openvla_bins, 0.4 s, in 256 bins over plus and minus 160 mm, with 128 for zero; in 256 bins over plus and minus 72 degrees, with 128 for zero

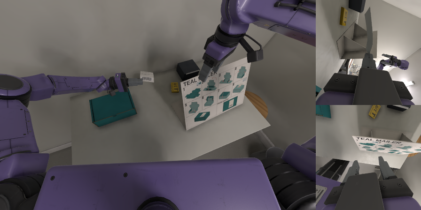R 184 -117 436, 0 48 88, 74 -59 32, 60. L -93 -124 643, 100 -7 4, 0 -60 -80, 0. Base. Head -2 61. Camera 679, 0 -48 -88

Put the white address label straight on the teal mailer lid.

128 128 129 128 128 128 162 128 128 128 128 128 128 0 128 128 150 128 128
